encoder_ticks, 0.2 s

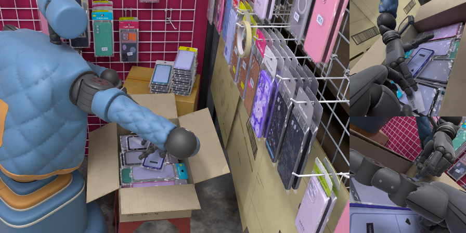R joints 91 82 -112 117 -40 32 79, 408 -269 555, 3 28 -96, 10 95 28, 44, tips 125 10 37, 28 100 125, 6 41 65, -13 37 59. L joints 72 4 -81 114 38 -75 26, 395 -150 617, 1 -2 -100, -27 96 -2, 7, tips 17 -34 107, 26 -72 122, 6 -44 73, -13 -41 65. Torso joints 93. Camera -500 -1155 1684, 61 52 -60, 68 -73 6
3078,2986,773,3381,1598,2415,2952,44,125,10,37,28,100,125,6,41,65,-13,37,59,2863,2095,1127,3350,2475,1193,2342,7,17,-34,107,26,-72,122,6,-44,73,-13,-41,65,93

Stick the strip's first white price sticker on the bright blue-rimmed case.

3079,2985,772,3382,1593,2413,2957,46,125,10,37,28,104,124,6,41,65,-13,37,59,2879,2088,1158,3375,2479,1153,2376,7,17,-34,107,26,-72,122,6,-44,72,-13,-41,64,92
